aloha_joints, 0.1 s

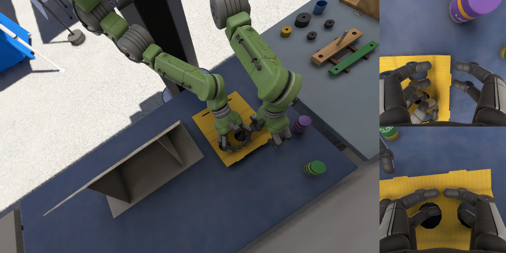R joints -23 -14 66 35 144 59 -74, 627 -38 11, 64 -1 -76, -1 -100 0, 6, tips 18 -13 130, 18 9 129, -18 11 129, -18 -10 129. L joints -13 28 30 38 31 -105 -134, 651 69 30, 15 0 -99, 99 -1 15, 37, tips 19 26 131, 18 -27 131, -18 -30 131, -18 26 131. Torso joints 651. Base. Camera 754 -153 655, -43 0 -90, 49 84 -23
[-0.235, 0.485, 0.517, 0.661, 0.549, -1.835, -2.336, 0.30, 0.019, 0.026, 0.131, 0.018, -0.027, 0.131, -0.018, -0.030, 0.131, -0.018, 0.026, 0.131, -0.401, -0.251, 1.155, 0.608, 2.521, 1.032, -1.298, 0.05, 0.018, -0.013, 0.130, 0.018, 0.009, 0.129, -0.018, 0.011, 0.129, -0.018, -0.010, 0.129, 0.651, 0.000, 0.000, 0.000]

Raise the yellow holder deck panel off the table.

[-0.235, 0.490, 0.511, 0.658, 0.545, -1.829, -2.338, 0.29, 0.019, 0.026, 0.131, 0.018, -0.026, 0.131, -0.018, -0.026, 0.130, -0.018, 0.026, 0.130, -0.401, -0.245, 1.147, 0.604, 2.520, 1.026, -1.294, 0.09, 0.018, -0.014, 0.131, 0.018, 0.014, 0.131, -0.018, 0.016, 0.132, -0.018, -0.017, 0.132, 0.651, 0.000, 0.000, 0.000]
